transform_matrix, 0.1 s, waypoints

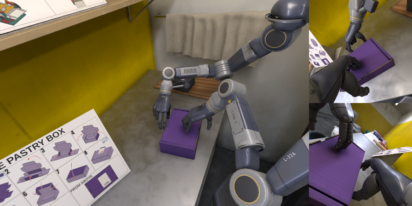R 532 -133 49, 4 17 -99, 23 96 17, 78, tips 15 0 124, 24 93 126, 7 93 125, -10 41 66, -21 39 59. L 380 -66 84, -4 1 -100, -97 24 4, 72, tips 15 -5 124, 21 -89 125, 4 -96 124, -12 -89 122, -28 -89 109. Base. Camera 459 470 640, 15 -78 -61, -99 -9 -12
right matrix: -0.972 0.230 0.038 0.532 0.233 0.958 0.167 -0.133 0.002 0.172 -0.985 0.049; gripper: 0.078; thumb: 0.015 0.000 0.124; index: 0.024 0.093 0.126; middle: 0.007 0.093 0.125; ring: -0.010 0.041 0.066; little: -0.021 0.039 0.059
left matrix: -0.236 -0.971 -0.041 0.380 -0.972 0.236 0.006 -0.066 0.004 0.041 -0.999 0.084; gripper: 0.072; thumb: 0.015 -0.005 0.124; index: 0.021 -0.089 0.125; middle: 0.004 -0.096 0.124; ring: -0.012 -0.089 0.122; little: -0.028 -0.089 0.109
base: 0.000 0.000 0.000

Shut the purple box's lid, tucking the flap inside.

right matrix: -0.973 0.229 0.038 0.536 0.232 0.958 0.168 -0.151 0.002 0.172 -0.985 0.086; gripper: 0.061; thumb: 0.015 0.013 0.124; index: 0.024 0.082 0.126; middle: 0.007 0.081 0.125; ring: -0.010 0.041 0.065
left matrix: -0.234 -0.971 -0.049 0.380 -0.972 0.234 0.014 -0.065 -0.002 0.051 -0.999 0.093; gripper: 0.069; thumb: 0.015 -0.006 0.124; index: 0.021 -0.088 0.125; middle: 0.004 -0.089 0.126; little: -0.028 -0.091 0.109
